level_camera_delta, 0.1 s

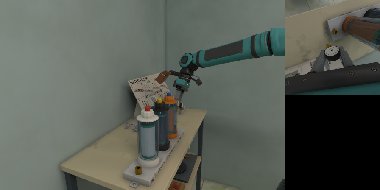R 175 267 939, -33 93 -18, -43 -32 -84, 39. Camera 421, -1 23 97, 100 3 0

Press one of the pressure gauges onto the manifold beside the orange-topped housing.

R479529450499500501490
